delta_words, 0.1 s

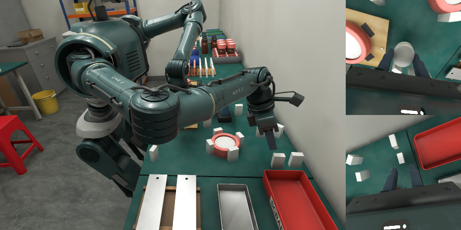R 262 408 470, 33 94 -8, -22 -1 -98, 30. L -2 433 649, 0 100 -2, -8 -2 -100, 49. Base. Camera 513, -4 52 85, 100 8 0

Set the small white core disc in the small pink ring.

R right 0 L right 2 up 27 away 36 ccw 9 tipright 1 close 1
